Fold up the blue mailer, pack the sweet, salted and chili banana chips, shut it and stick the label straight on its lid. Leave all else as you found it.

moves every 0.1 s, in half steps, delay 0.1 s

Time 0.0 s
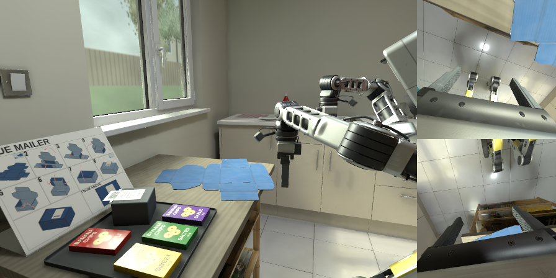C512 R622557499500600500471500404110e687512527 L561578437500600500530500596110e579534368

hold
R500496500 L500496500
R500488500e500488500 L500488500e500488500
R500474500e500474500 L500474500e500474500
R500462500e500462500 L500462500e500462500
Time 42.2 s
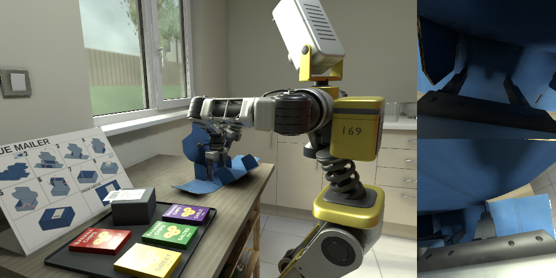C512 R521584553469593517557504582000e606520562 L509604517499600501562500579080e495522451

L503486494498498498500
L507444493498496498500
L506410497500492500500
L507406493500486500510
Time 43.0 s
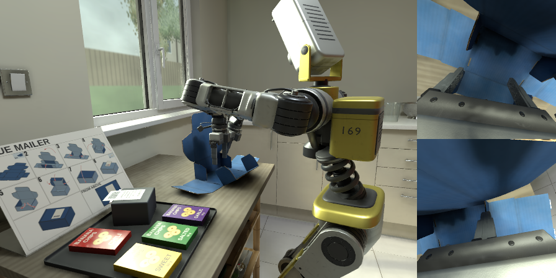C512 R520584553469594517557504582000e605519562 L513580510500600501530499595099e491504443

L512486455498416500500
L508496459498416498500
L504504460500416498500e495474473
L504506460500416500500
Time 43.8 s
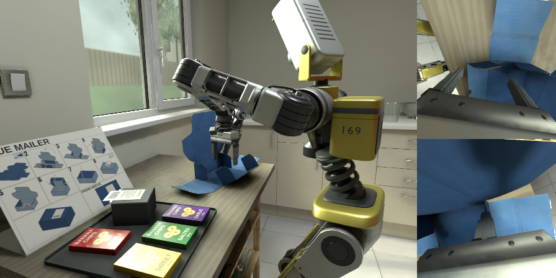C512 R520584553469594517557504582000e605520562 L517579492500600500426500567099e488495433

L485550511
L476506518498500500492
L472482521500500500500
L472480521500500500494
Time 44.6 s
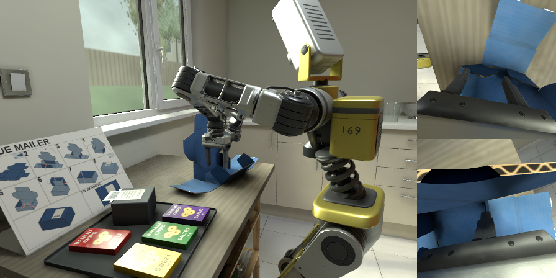C512 R520585553469593517557504582000e605520562 L507584498500600500419500559073e488500435

L463512527
L470518521
L481526514
R504510504 L489532507
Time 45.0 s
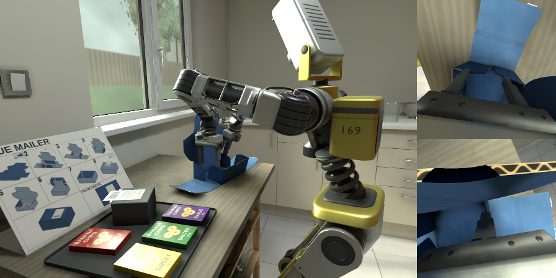C512 R520585553469593517557504582000e605520562 L499584504500600500419500559073e488503438

R523480510496500498500 L498530502
R546452519488498499500
R565458533474496501500
R580490544460494500500 L505528494
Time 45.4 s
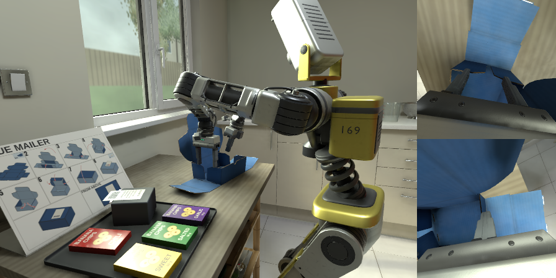C512 R525580555469594514556507582000e612518563 L498585505500600501419499559073e488504438

R587508551454494501500
R587510551451494503500
R587512551453494503500
R583518550453494503500
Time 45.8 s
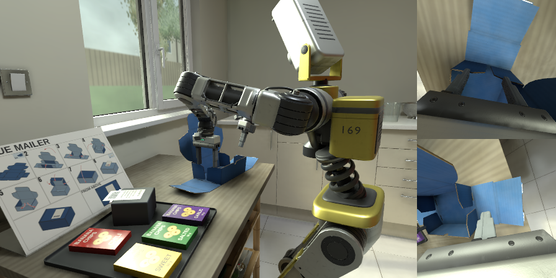C512 R546580566467592478552537577000e635522562 L498585505500600501419499559072e488504438

R574536547459494506500
R562558544465496509500
R548576539473498509500
R533580533479498512500
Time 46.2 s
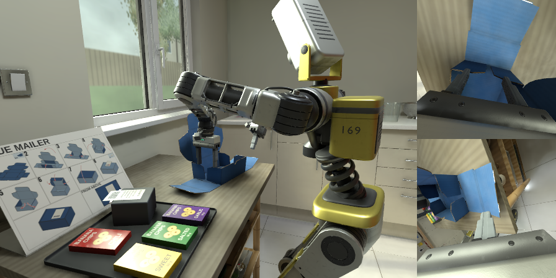C512 R561589576464580452547560564000e637529562 L498585505500600501419499559072e488504438

R518554520
R507522509
R500504502500500500500
R498502502
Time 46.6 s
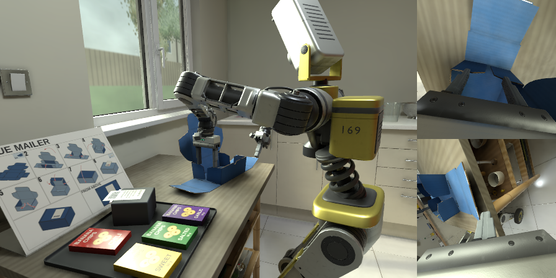C512 R565598579460574446544567560000e635532562 L498585505500600501419499559072e488504438

hold
hold
hold
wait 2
R498502502
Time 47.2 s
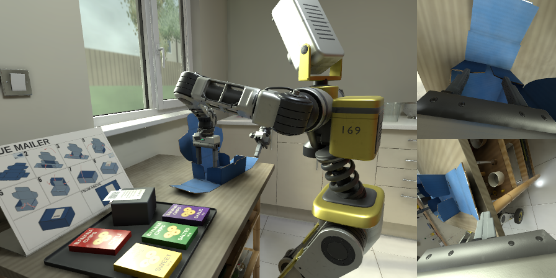C512 R565598580460574446544567560000e634532562 L498585505500600501419499559072e488504438

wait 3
L507528495498500502492
hold
L505524494
hold
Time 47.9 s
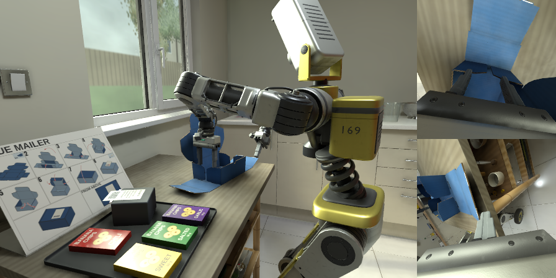C512 R565598580460574446544567560000e634532562 L498585505499600501419499559064e488504438

L505524494500500500492
hold
hold
hold
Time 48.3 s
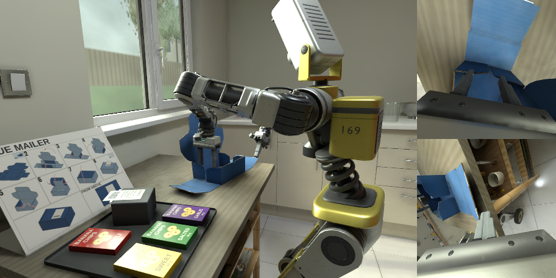C512 R565598580460574446544567560000e634532562 L498586505499600501419499559055e488504438

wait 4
R488514497500502500500e492498501
R477526490500504500500
R469518473
R466502458
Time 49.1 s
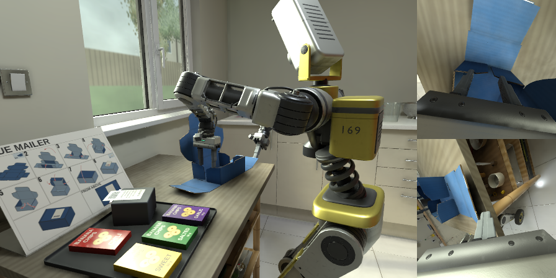C512 R561601578460574447545567559000e632533562 L498586505499600501419499559055e488504438

R470472461
R473450465500500500510
R470440461
R464444456500500500520
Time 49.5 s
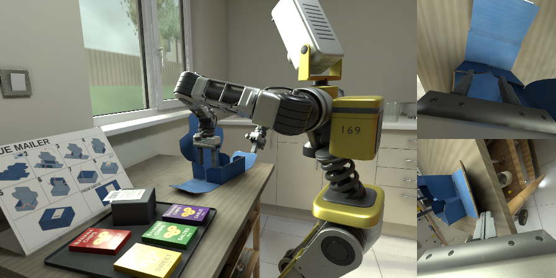C512 R556596570459574447545567559010e634531562 L498586505499600501419499559055e488504438

R464454454
R466464456500500500520
R464472454
R457478448498500502506
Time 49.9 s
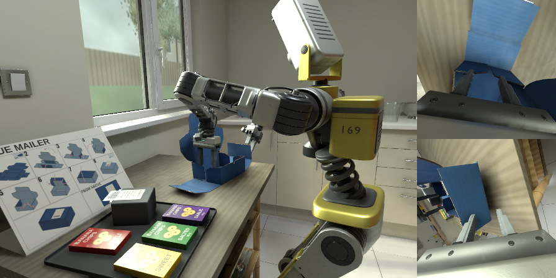C512 R548584560459575447545567560050e635527562 L498586505499600501419499559055e488504438

R442490434497498508500
R433500427499498514500e474504503
R437504442504500519500e476500504
R449504465515502516500e484498502
